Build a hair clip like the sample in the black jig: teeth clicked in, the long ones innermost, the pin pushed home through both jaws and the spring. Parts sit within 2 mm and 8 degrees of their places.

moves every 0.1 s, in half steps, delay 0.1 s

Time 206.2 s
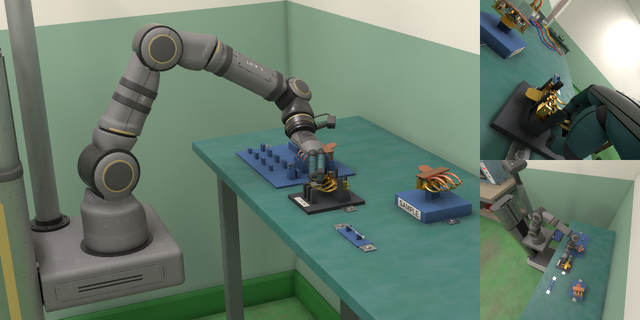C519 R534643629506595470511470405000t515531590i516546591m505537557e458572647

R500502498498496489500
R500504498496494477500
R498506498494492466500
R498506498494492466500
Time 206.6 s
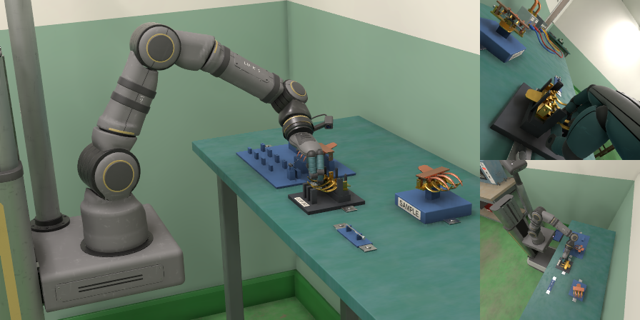C519 R534643629513594469511468406000t515531590i516546591m505537557e457571647

R500504500497494475500
hold
Rt500501500i500499500
Rt500499500i500501500
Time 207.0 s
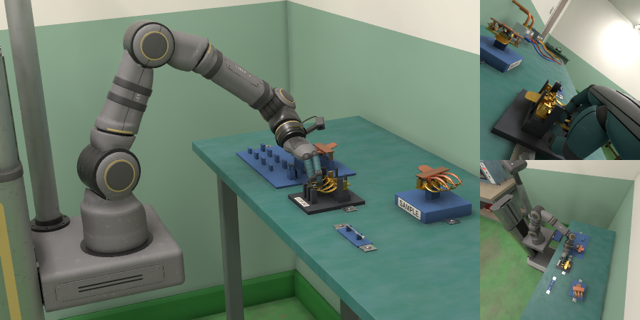C519 R535644629527591468509464407000t515531590i516546591m505537557e454570646

Rt500498500i500502500
Rt500497500i500502500
Rt500497500i500503500
Ri499503500m500500502
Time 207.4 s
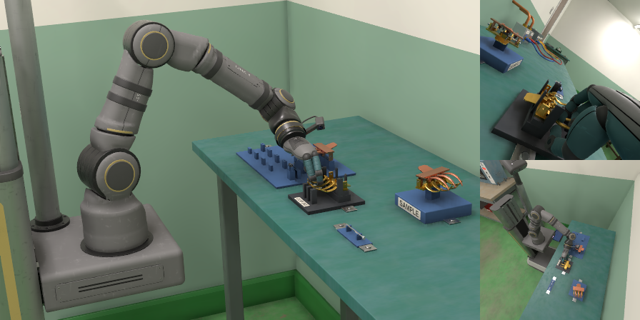C519 R535644629527591468509464407001t515529590i516548591m505537557e454570646

Rm500500503
Rm500500504
Ri500501500m500500502
R500498500m500500502
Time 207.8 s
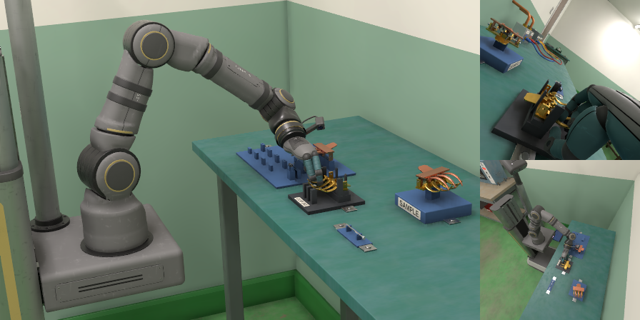C519 R535644629527591468509464407004t515527590i515551591m505536561e454570646

R500494500
R500490500
R500484500
R500478500
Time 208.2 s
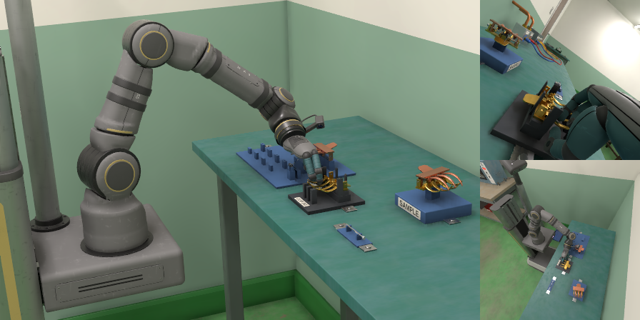C519 R535643629527591468509464407004t515527590i515552592m505536562e454570646

R500470500
R500464500
R500472500
hold
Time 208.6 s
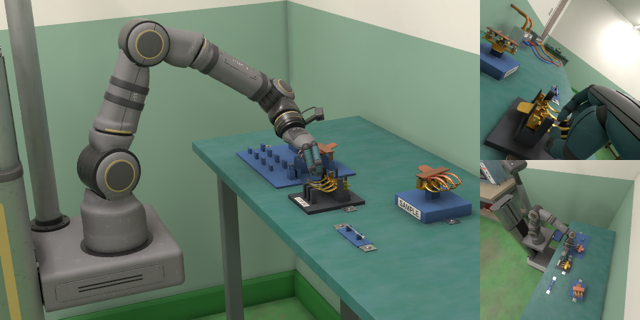C519 R534638629527591468509464407004t515527590i515552592m505536562e452569645

hold
R502498498
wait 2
Rt500499501i500501502
Rt500494507i498509509
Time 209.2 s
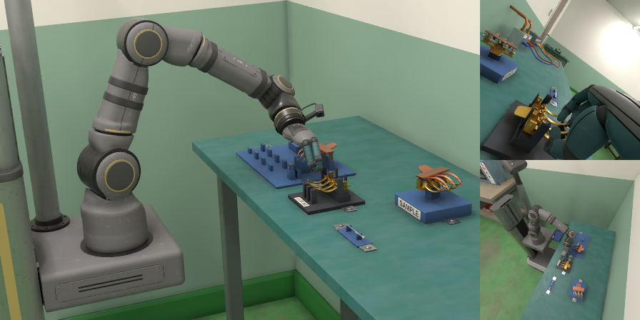C519 R535637629527591468509464407004t515527590i515552592m505536562e451568644

Rt500483513i497522513
Rt501469512i498531510
Rt499471506i500526503
Rt498480501
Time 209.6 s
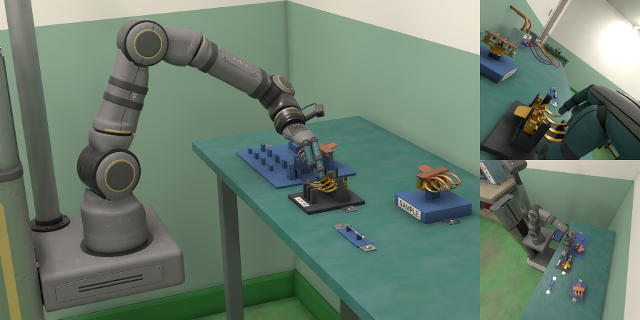C519 R535637629527591468509464407041t515504604i512580606m505536562e451568644

Ri501505499
Rt498496499
Rt499498499
R500500500500498502500t500505501i500498501
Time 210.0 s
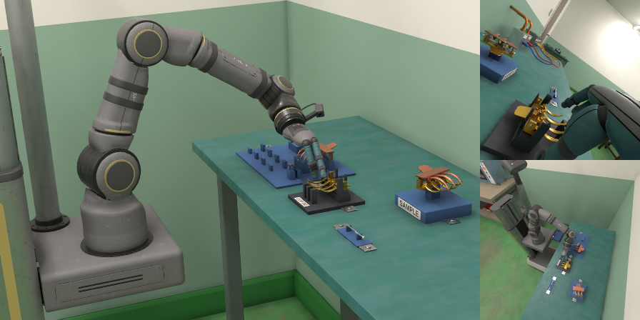C519 R535637629527591468509464407059t513491604i513588604m505536562e451568644

R500498500499484504500t500512501i500492501
R500496500500470508500t500516501i500489501
R500492498502460513500t500513500i500488500
R500490498501456514500t500511500
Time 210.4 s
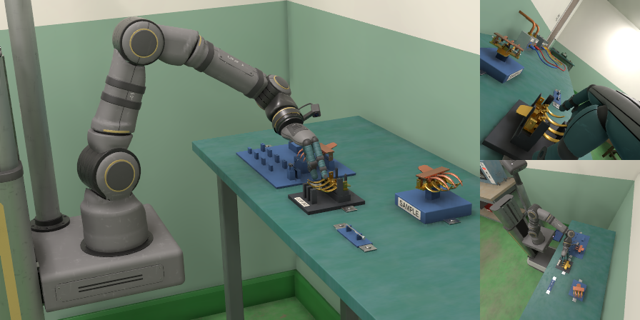C519 R535636629527591470519465408041t513503605i513578607m505536562e449568643

R500490498501456514500t500512500i500492499
R502490498501454514500t500507500i500489500
R502490498501454514500t500504500i500489500
R502488500501454514500t500502500i500495500
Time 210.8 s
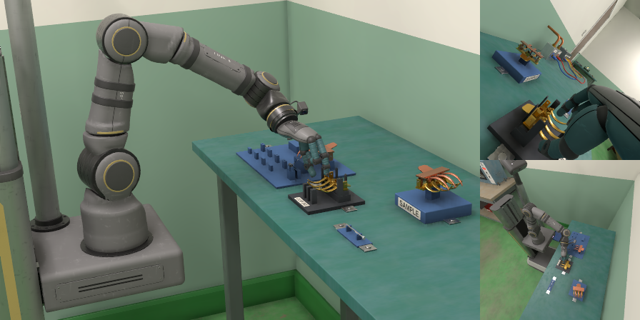C519 R535635629526594479548469418023t513515605i513564605m505536562e441565637

R500488500501456514500t500503500i500497500
R502488500501456514500i500496500
R502488498503456515500t501512497i501486497m500500498
R502488498503454515500t500503499i500497499m500500501
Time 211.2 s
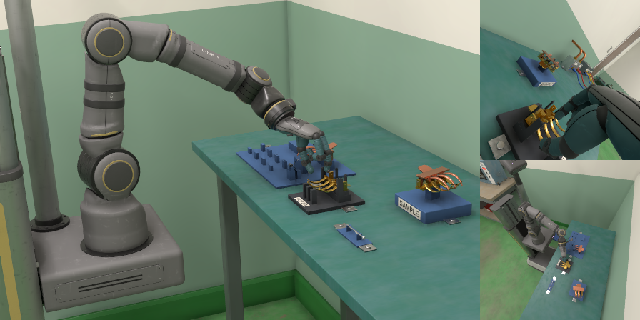C519 R535633629523596485567473430018t513517605i513560605m505536562e436564634

R502488500503454515500t499498500i499503500m500500501
R502488500501454514500t499495501
R502490500501454514500
R504490501502454513500
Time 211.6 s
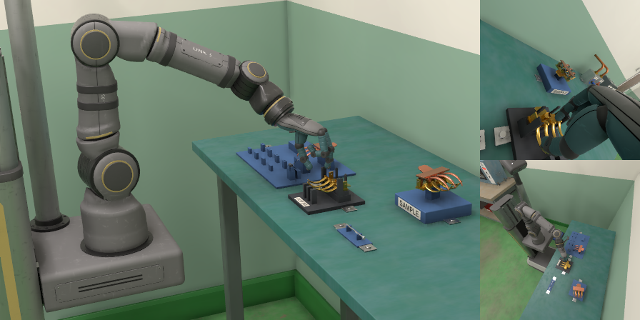C519 R534631630517598492584481450017t513518604i513560605m505536562e431564630

R502494498501454514500
R504498499501454514500
R502504498501454514500
R504506499502456513500
